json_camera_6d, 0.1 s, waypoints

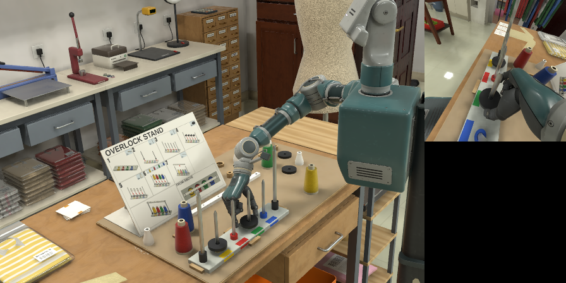R 105 240 1625, 32 94 10, -74 32 -59, 46, tips 15 5 124, 15 89 126, 6 44 74, -10 40 66, -21 39 59. Base. Camera 941, -6 -91 -40
{"arm": {"position": [0.105, 0.240, 1.625], "rotation": [0.590, -0.115, -0.799, -0.741, 0.316, -0.593], "gripper": 0.046, "thumb": [0.015, 0.005, 0.124], "index": [0.015, 0.089, 0.126], "middle": [0.006, 0.044, 0.074], "ring": [-0.010, 0.040, 0.066], "little": [-0.021, 0.039, 0.059]}, "base": [0.000, 0.000, 0.000]}

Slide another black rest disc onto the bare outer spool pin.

{"arm": {"position": [0.093, 0.194, 1.632], "rotation": [0.590, -0.115, -0.799, -0.741, 0.315, -0.593], "gripper": 0.049, "thumb": [0.015, 0.004, 0.124], "index": [0.015, 0.091, 0.125], "middle": [0.006, 0.043, 0.073], "ring": [-0.010, 0.040, 0.066], "little": [-0.022, 0.040, 0.059]}, "base": [0.000, 0.000, 0.000]}
